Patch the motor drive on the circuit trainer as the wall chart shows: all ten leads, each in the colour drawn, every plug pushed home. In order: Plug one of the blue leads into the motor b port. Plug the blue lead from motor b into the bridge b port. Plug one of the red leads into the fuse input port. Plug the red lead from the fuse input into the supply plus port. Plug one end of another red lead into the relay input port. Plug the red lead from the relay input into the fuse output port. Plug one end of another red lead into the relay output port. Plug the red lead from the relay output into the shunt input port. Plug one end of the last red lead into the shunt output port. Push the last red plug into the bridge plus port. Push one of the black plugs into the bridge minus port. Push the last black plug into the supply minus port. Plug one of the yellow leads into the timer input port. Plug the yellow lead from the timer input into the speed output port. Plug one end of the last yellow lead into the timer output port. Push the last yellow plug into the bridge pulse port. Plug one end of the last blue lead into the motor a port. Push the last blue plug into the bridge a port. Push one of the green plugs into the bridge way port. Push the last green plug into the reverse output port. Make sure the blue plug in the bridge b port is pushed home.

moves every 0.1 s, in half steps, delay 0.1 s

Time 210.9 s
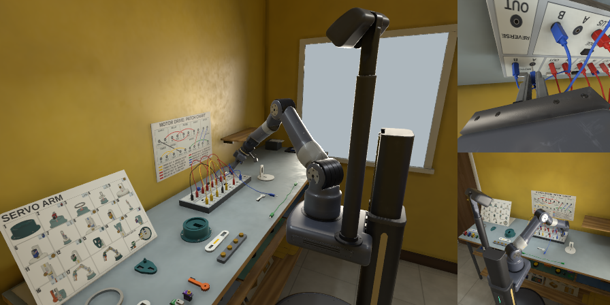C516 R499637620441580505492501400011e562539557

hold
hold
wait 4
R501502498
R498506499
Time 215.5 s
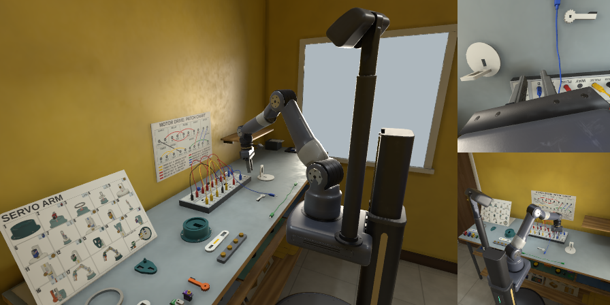C516 R531632595522597492464500407030e557528543

R554520411474518448500
R554522411473518450500
R550526420475516453500
R546530434478514460500
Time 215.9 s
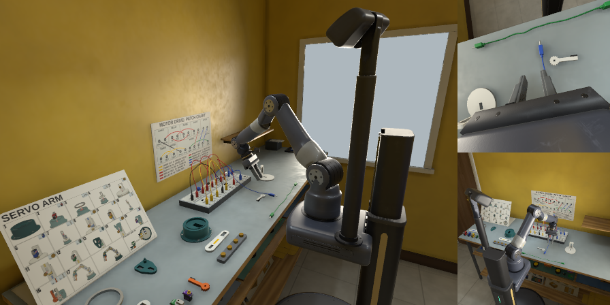C516 R543636576554579470452500412030e549535546

R536534454480510471500
R525534471486506482500
R514522485492504490500
R506508494498502496500
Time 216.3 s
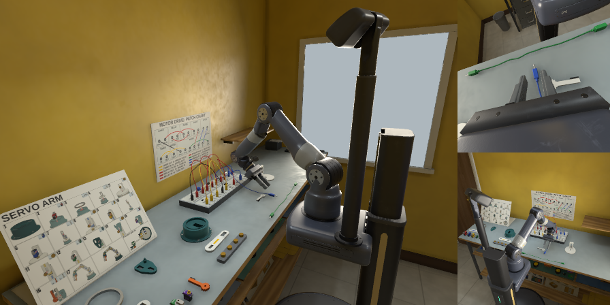C516 R550643568566562458446500416030e545543551

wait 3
R501498498
hold
hold
R508512495
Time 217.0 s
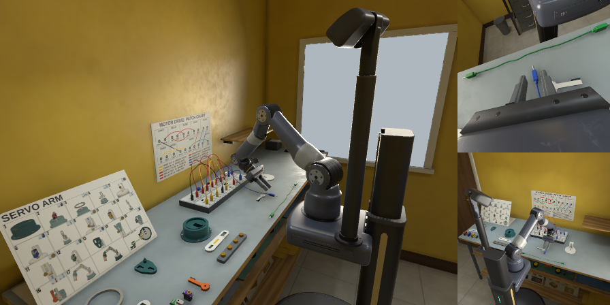C516 R550644567566562457446500416030e545543551

R515522491
R518526490
R517524492
R514520492
